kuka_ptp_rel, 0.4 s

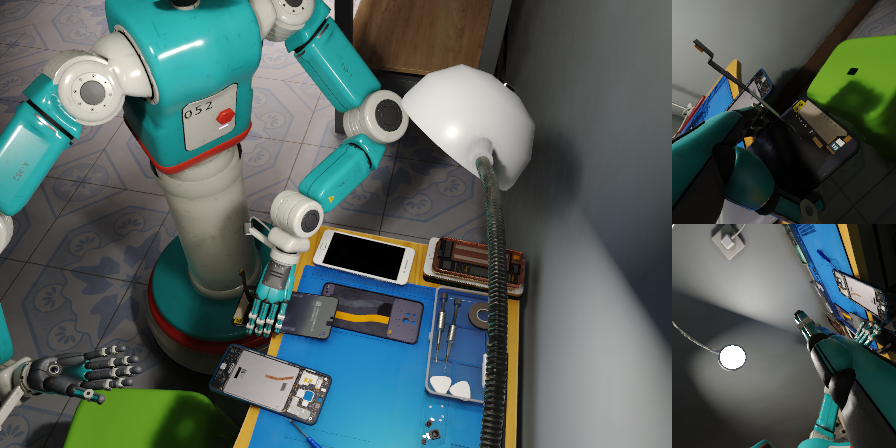R joints 39 68 -72 54 38 102 -140, 333 -319 170, 29 37 88, 52 72 -47, 19, tips 37 69 49, 18 95 64, 2 101 68, -12 96 64, -26 80 58. L joints 60 25 -88 103 30 -45 36, 306 -62 -3, -9 -12 -99, -58 81 -4, 63, tips 10 4 77, 16 -88 71, 3 -79 81, -9 -81 76, -24 -81 57. Torso joints 54. Camera 756 -271 782, -50 39 -77, 62 79 0

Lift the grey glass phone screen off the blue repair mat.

R: GRIP(19.6)
L: GRIP(55.3)
L: SET_index({index_x -0.7, index_y 15.0, index_z 7.1})
L: SET_middle({middle_x -1.0, middle_y 9.8, middle_z 1.7})
L: SET_ring({ring_x 0.1, ring_y 11.2, ring_z 3.2})
